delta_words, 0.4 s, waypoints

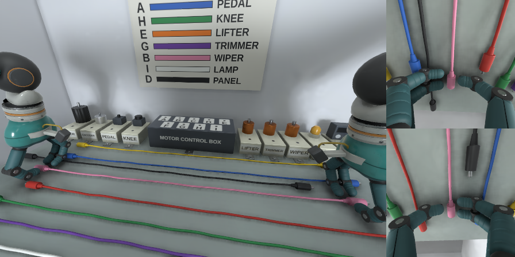R 306 258 214, 17 98 -2, 14 0 99, 22, tips 0 -20 129, 12 19 131, -12 19 131. L -375 260 314, -18 98 3, -15 0 -99, 22, tips 0 20 129, 12 -19 130, -12 -19 130. Base. Head -7 25. Camera 1063, 0 42 91, 100 0 0

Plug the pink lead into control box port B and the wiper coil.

R down 4 open 1t500499500i500500500m500500500 L down 4 open 1t500500500i500500500m500500500 E501500
